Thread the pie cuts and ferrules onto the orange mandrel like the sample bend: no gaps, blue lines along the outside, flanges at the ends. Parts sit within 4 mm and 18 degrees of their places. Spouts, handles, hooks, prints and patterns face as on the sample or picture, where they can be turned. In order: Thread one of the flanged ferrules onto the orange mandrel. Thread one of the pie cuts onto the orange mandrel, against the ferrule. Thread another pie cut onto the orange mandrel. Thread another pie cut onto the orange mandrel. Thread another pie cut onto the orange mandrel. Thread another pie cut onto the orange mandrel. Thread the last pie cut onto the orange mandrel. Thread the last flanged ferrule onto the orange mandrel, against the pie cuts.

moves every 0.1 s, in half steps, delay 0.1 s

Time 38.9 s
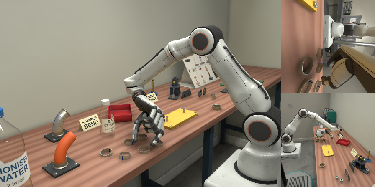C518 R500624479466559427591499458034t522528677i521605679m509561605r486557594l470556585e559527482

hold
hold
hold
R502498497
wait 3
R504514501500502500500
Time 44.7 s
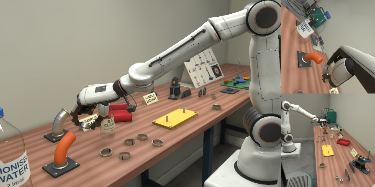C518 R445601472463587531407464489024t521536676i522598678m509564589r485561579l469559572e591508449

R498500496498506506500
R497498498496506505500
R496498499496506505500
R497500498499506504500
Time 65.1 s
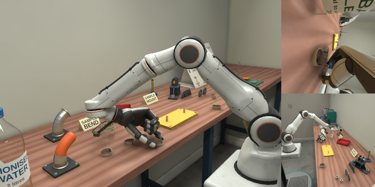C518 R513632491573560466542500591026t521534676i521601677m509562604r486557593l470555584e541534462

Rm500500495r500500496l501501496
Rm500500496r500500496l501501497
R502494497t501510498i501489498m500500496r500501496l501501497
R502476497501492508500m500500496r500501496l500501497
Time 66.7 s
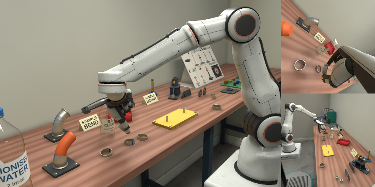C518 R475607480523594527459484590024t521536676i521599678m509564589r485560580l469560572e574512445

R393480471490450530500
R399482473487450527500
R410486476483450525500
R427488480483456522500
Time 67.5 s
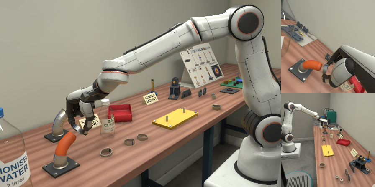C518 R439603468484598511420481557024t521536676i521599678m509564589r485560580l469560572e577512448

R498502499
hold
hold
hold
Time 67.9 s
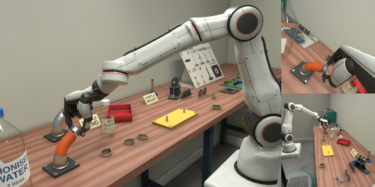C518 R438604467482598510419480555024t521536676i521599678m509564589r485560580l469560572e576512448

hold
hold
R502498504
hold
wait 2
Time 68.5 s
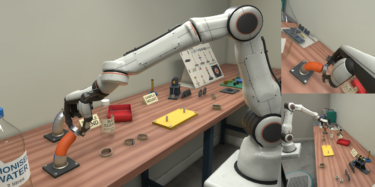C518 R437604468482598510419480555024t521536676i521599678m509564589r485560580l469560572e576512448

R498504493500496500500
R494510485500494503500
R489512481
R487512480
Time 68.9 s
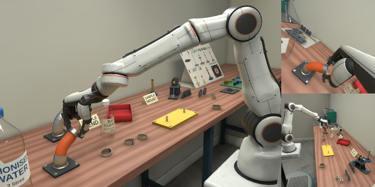C518 R436606466481598510418479553024t521536676i521599678m509564589r485560580l469560572e575512448

R485514481
R482514481
R483512482501500498500t500510498r500501499
R486510482505500496500
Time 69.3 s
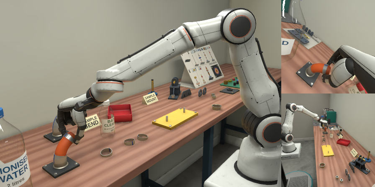C518 R432610461481598510418479553024t521536676i521599678m509564589r486560580l469560572e570514446

R486510482513500490500
R485510481519500482500
R483510479524498478500
R485512481525500477500
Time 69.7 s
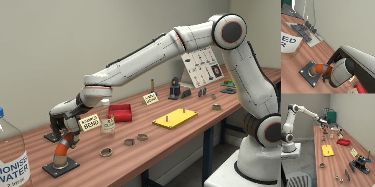C518 R429612458491598520416482551024t521536676i521599678m509564589r486561579l469560572e563517444

R485516481527500475500
R485518481528500476500
R488518483527500478500
R489518484524500478500
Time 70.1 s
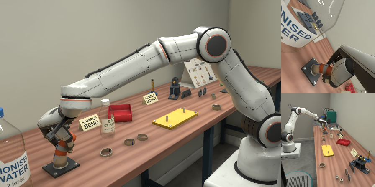C518 R426616454511590542413488547024t521536676i521599678m509564589r486561579l469560572e547528436

R491516488519498482500
R495510494514498488500
R500502497508500493500
hold
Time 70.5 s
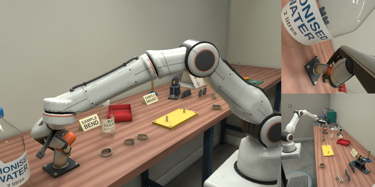C518 R424618453519584552411492545024t521536676i521599678m509564589r486561579l469560572e541534433

hold
hold
Rt500505499i501494499
Rt499500500i500499500
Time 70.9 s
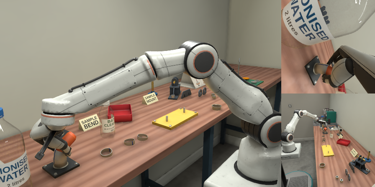C518 R424618453520583552411493546024t521536676i521599678m509564589r486561579l469560572e540535432

Rt500499500i500501500
Rt500499500i500502500
Rt500498500i500502500
Rt500497500i500503500
Rt500497500m500500501r500500501l500500501
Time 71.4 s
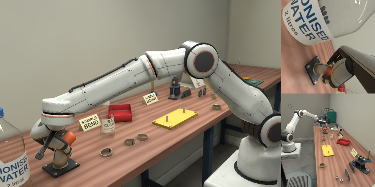C518 R424618453520583552411493546029t520533676i521602678m509564589r486561579l469560572e540535432

Rt501496500m500499507r500499502l500499502
Ri500501500m500497511r500497509l501497507
Rm500498511r500498506l502495507
R509486504m500499508l501498507
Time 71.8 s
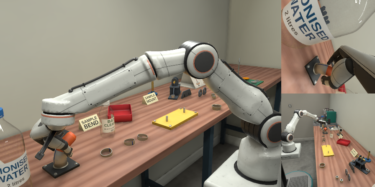C518 R424618453520583552411493546032t521529676i521604678m509562599r486558585l469557577e540535432

R517466513502500501500r500498505
R532446527505498504500m499500502l500501504
R548436539509498504500m499501501r500499504
R563436553511496506500r500500503l501500502
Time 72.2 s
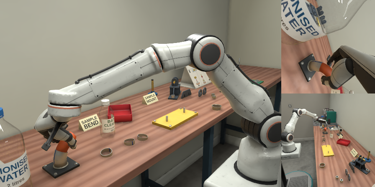C518 R430608459517582555411489544033t521529676i521604678m509561604r486556592l469556584e549527435

R574448564512496504500r500501502
R585466573513496503500m500500501
R590482574512498501500
R594498575510500497500
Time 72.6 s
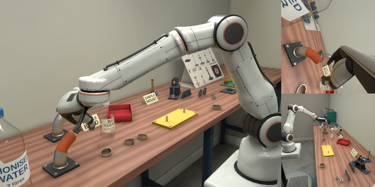C518 R447600474512577562410482540033t521529676i521605678m509562605r486557593l470556585e567515442

R595512573508504493500
R593522569506506492500
R591530565504510488500
R592538560504514485500
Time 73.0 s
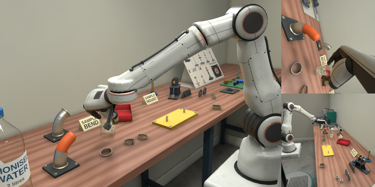C518 R468604490518574565410485542033t521529676i521605678m509562605r486557593l470556585e580511446

R593546556505518484500
R591552549507520480500
R584556544507522478500
R576556536507522478500
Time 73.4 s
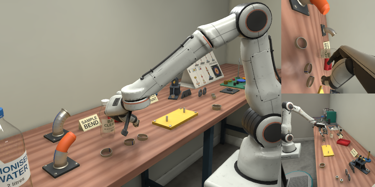C518 R489615501536567564416495553033t521529676i521605678m509562605r486557593l470556585e580511447

R555548524507518480500
R533536513505512486500
R516526505503508492500
R507512500
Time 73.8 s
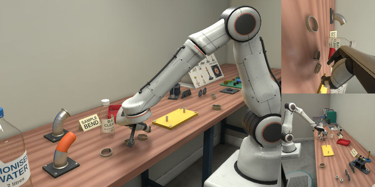C518 R497623504548561563420500561033t521529676i521605678m509562605r486557593l470556585e575512448

R503506500
hold
hold
R502500501
hold
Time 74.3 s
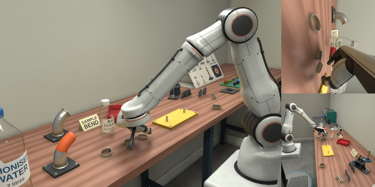C518 R498624504549560563421501561033t521529676i521605678m509562605r486557593l470556585e572513447

hold
R504512501
R504528501
R503532502
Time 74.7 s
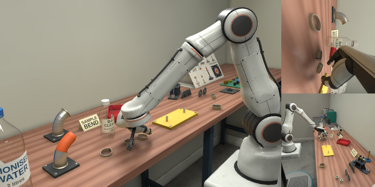C518 R498625504549560563421501561033t521529676i521605678m509562605r486557593l470556585e572513447

R502524501
R503518500
R503512500
R504506501500500500500
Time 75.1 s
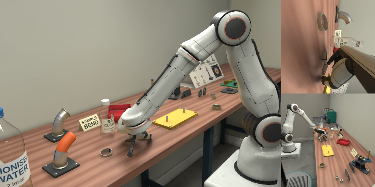C518 R498632504549560563421501561033t521529676i521605678m509562605r486557593l470556585e567515447

hold
Rt502499501
hold
Rt502501501i501498501
R503500502t501505500i500492500
Rt501506500i500489500
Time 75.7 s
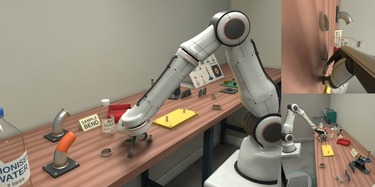C518 R498632504549560563421501561031t520530677i521603678m509562605r486557593l470556585e567515447

Rt501506500i500493500
Rt501505500i500494500
R504500501t502503499i501495499
Rt502508498i502490498m500500497r500501497l500500497
Rt502512497i502486496m500500495r500500496l501500496
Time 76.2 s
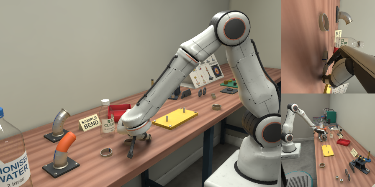C518 R498632504549560563421501561025t520534677i521598679m509562605r486557593l470556584e567515447

R503496500r500500496
R497476498498498506500t502513498i502486497m500500495r500500496l501501496
R486452492497492513500i501488498m500500496r500500496
R469430478495486524500m500500496r500501496l500501497
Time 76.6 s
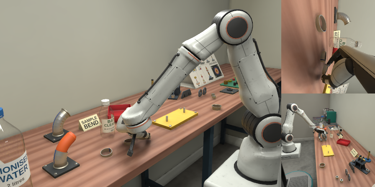C518 R496627504545563564419497559024t521534677i521596678m509562598r486557587l470557578e572513447

R451418465493480532500t501513497m500500496r500501496l500501497
R437418457491478538500t500513497i502487497m500500496r499501496l500501497
R428430452487476540500m500500496r499501496l500501497
R419442451484476538500m500501496l500501497
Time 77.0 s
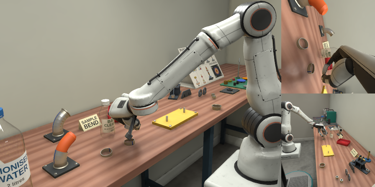C518 R481611494516575564414479547023t521534676i521597678m509562593r486558582l469558575e588509447

R415454447480478535500r500502498
R413466446476478535500m500502498
R409474445470478533500
R410482446464480530500r499502499
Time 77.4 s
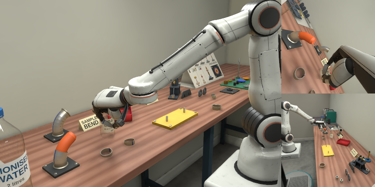C518 R460604482487586550414465538025t521534676i521597678m509564589r486560580l469559573e590509447

R410490449461482528500
R424496457465484523500
R441500465471488518500
R463504476482492514500
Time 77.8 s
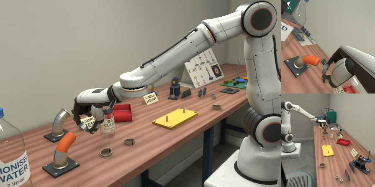C518 R442604470469592525416461538025t521534676i521597678m509564589r485561580l469559572e584510448

R478504486491496508500
R490502493496498505500
R496500495
R501500498
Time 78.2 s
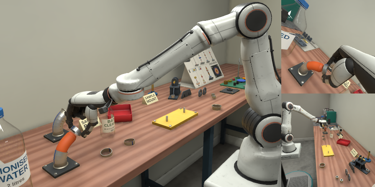C518 R438604467465591520417460538025t521534676i521597678m509564589r485561580l469559572e582510448

hold
hold
hold
R495504496497498498500
R489508491495496496500
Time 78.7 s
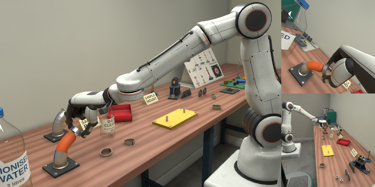C518 R438604467465591520417459538025t521534676i521597678m509564589r485561580l469559572e582510448

R486510489
R487510485
R485512481
R485514481
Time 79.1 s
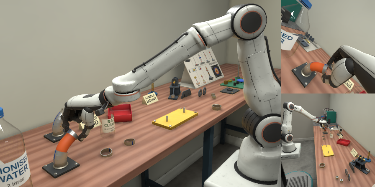C518 R434607464466592518415462537025t521534676i521597678m509564589r485561580l469559572e577512447

R483512482501500498500
R485510481504500498500
R486510482512500491500
R487506485517500485500
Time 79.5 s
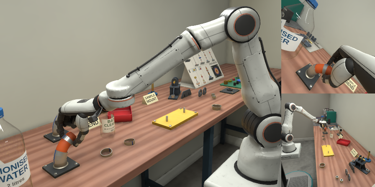C518 R430611460468593520415463536025t521534676i521597678m509564589r485561580l469559572e571514445

R485508483520500480500
R486512482525500477500
R486514482525498477500
R488514483523498480500
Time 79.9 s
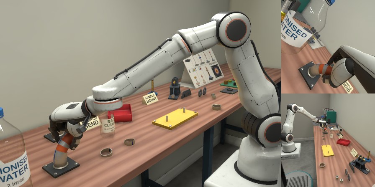C518 R428613457483592536409471531025t521534676i521597678m509564589r485561580l469559572e562518441

R491510488519500485500
R494506491514500488500
R498502496
hold
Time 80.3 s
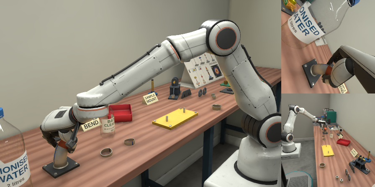C518 R426615455493588547406478527025t520534676i521597678m509564589r485561580l469559572e556522439

hold
R503498500500500500500t500506499i501493499
Rt500499500i500499500
Ri500501500
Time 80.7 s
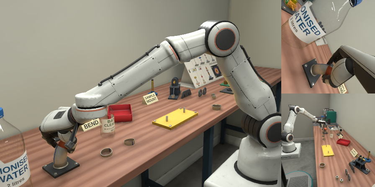C518 R426615455493588547406478527025t520534676i521597678m509564589r485561580l469559572e556522439

Rt500499500i500502500
Rt500499500i500502500
Rt500498500i500502500
Rt501495500i500506500m500498506r500497504l501498503
Rt501496500i500505500m500499508r501496505l501496505
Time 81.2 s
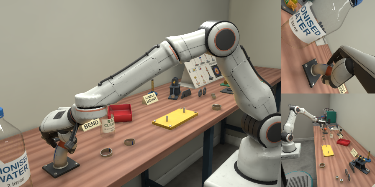C518 R426616455493588547406478527030t520531677i521600678m509564589r485561580l469559573e556522438

Rt501498500m500500508r500498509l501498507
Rm500500508r500500506l501499504
R510486503501498498500m500499507r500500503l501500502
R521466509503494500500m500500503r500500503l500500502
